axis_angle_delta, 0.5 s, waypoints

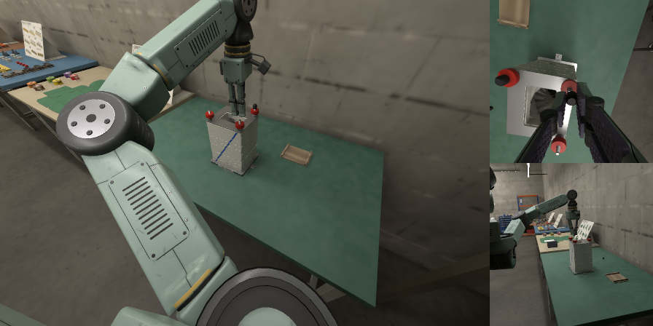R 713 180 299, 0 -1 -100, -100 7 0, 14. Base. Camera 234 23 571, 67 20 -71, 28 -96 0

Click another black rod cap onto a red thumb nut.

position: 0.4 1.1 -0.2; rotation: 0.96 -0.27 0.04 0.6; gripper: 0.0
base: 0.0 0.0 0.0
